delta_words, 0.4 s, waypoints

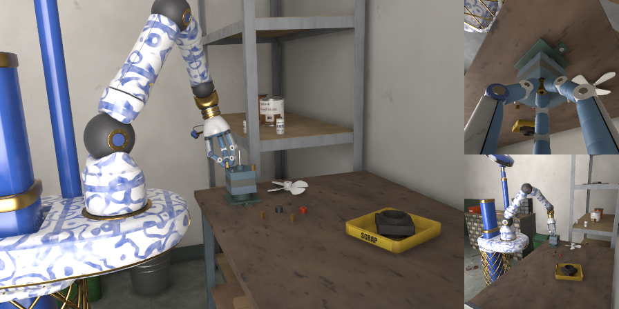R -32 302 1272, 25 95 -15, 87 -15 47, 8, tips 0 -11 146, 10 6 146, -11 7 148. Base. Camera 420, -1 21 98, 100 5 0

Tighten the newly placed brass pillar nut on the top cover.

R right 0 tipaway 14 cw 53 tipright 9 close 8t500510495i489494494m515488489 B500500500
